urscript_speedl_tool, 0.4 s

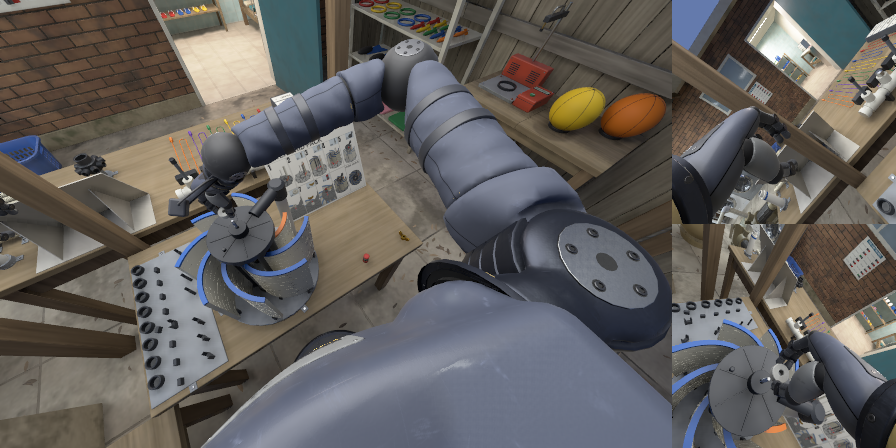R -270 441 313, 1 100 0, -88 0 47, 24, tips 15 27 124, 24 65 125, 6 65 124, -10 43 56, -22 42 51. L -733 421 266, -32 86 38, 18 46 -87, 34, tips 15 -22 124, 23 -71 125, 6 -71 126, -10 -40 66, -22 -39 60. Base. Head -30 58. Camera 1575, 0 85 53, 100 0 0

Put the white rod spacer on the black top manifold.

speedl(in_tool([-0.001, -0.004, 0.049, -0.03, 0.11, 0.00]), a=5) # right
rq_move(230) # right
set_thumb([0.000, 0.000, 0.000]) # right
set_index([0.000, 0.000, 0.000]) # right
set_middle([0.000, 0.000, 0.000]) # right
set_ring([0.000, 0.000, 0.000]) # right
set_little([0.000, 0.000, 0.000]) # right
speedl(in_tool([0.000, 0.000, 0.000, 0.00, 0.00, 0.00]), a=5) # left
rq_move(164) # left
set_thumb([0.000, 0.000, 0.000]) # left
set_index([0.000, 0.000, 0.000]) # left
set_middle([0.000, 0.000, 0.000]) # left
set_ring([0.000, 0.000, 0.000]) # left
set_little([0.000, 0.000, 0.000]) # left
set_base([0.000, 0.000, 0.000])
set_head([0.00, 0.00])
